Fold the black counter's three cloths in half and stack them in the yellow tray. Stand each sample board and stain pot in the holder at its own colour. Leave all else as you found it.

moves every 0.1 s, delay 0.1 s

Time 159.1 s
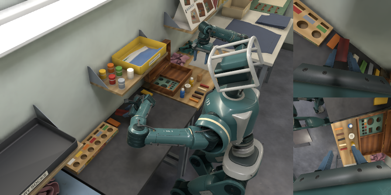C540 R582724596500600500415500552058e645704619 L470769532440571537519468593035e493715440

L494494488511487493500e501506484
L494495488511487493500e502504486
L495495489511487494500
L495495490511487494500
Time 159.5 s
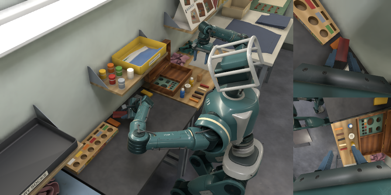C540 R582724596500600500415500552058e645704619 L468767526440571537497452588035e493716433

L495495490510487493500
L495496490510487493500
L495496490511487493500
L495497489511487493500
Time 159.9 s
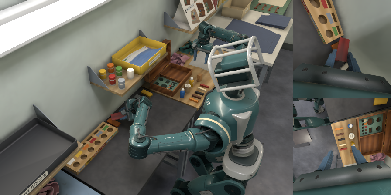C540 R582724596500600500415500552058e645704619 L466765522440571536475440576035e494718428

L496497490511488494500
L496498490511488494500
L495498490511487493500
L494499489511487493500
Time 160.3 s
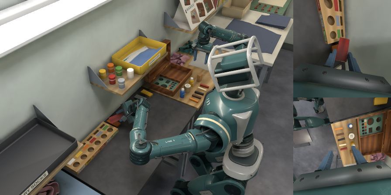C540 R582724596500600500415500552058e645704619 L464764517440571537455432558035e496720423

L494499489511487493500
L493499489511487493500
L493499489510487494500
L492500488510487494500
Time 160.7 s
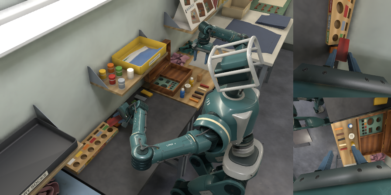C540 R582724596500600500415500552058e645704619 L461763513440571537439429535035e498722418

L492500487511487493500
L491500487511487493500
L490501486511488494500
L490500486511488494500
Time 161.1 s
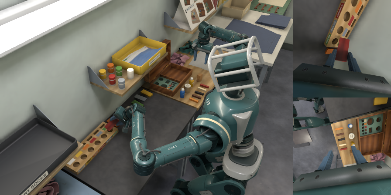C540 R582724596500600500415500552058e645704619 L457763507440571536427432511035e500724413

L489500486511487493500e506500490
L489501487511487493500e506500489
L489501487510487493500e506500489
L489500486510487493500
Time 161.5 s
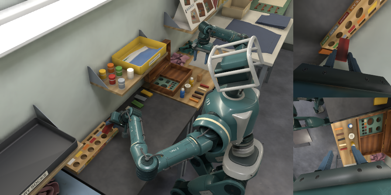C540 R582724596500600500415500552058e645704619 L453764501440571537421441485035e503725408

L489500487511487494500
L488501487511487494500
L488501488511487493500
L489501489511487493500
